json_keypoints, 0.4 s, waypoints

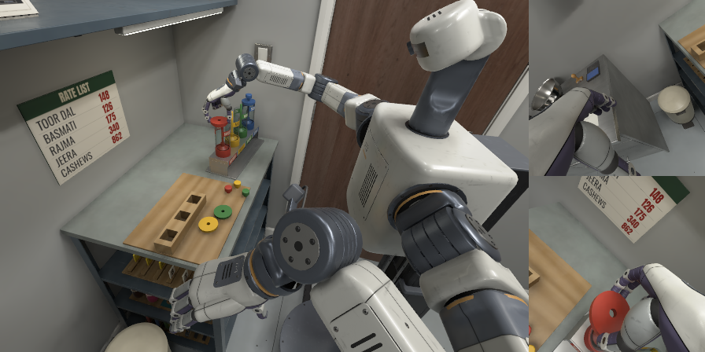R 575 -410 1141, 0 1 -100, 100 1 0, 58, tips 15 6 125, 23 79 125, 6 79 125, -10 43 56, -22 42 51. L 400 310 1185, 0 0 -100, -100 0 0, 96, tips 15 12 123, 21 -106 124, 4 -106 125, -13 -107 122, -28 -104 102. Base. Camera 350 499 1589, 2 -79 -61, -99 -9 7
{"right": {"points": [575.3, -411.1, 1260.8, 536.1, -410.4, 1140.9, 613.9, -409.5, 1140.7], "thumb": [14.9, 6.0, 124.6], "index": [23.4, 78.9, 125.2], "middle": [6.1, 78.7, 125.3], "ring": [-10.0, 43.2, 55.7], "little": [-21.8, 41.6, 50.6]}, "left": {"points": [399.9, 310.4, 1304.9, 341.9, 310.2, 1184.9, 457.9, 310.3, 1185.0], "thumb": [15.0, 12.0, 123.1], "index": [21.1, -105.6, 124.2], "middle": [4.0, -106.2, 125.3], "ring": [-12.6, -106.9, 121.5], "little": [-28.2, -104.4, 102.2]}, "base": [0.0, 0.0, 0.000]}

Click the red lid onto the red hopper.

{"right": {"points": [581.0, -477.0, 1254.8, 548.9, -478.4, 1134.9, 612.3, -473.1, 1134.7], "thumb": [17.0, 38.3, 119.8], "index": [22.7, 61.7, 122.2], "middle": [5.6, 62.5, 121.2], "ring": [-10.1, 43.5, 55.6], "little": [-21.1, 40.8, 51.1]}, "left": {"points": [400.2, 310.1, 1304.8, 342.2, 310.0, 1184.8, 458.2, 310.1, 1184.8]}, "base": [-0.1, -0.1, 0.000]}
